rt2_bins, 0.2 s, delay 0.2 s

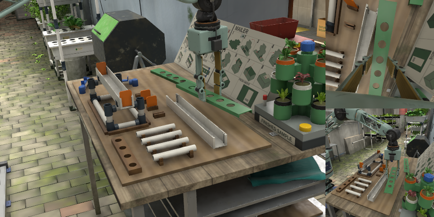R 1069 -90 111, 2 0 -100, 99 16 2, 57. Base. Camera 476 -1287 628, 29 87 -39, 93 -35 -7

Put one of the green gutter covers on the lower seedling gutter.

0 98 148 143 129 128 123 182 128 128 128
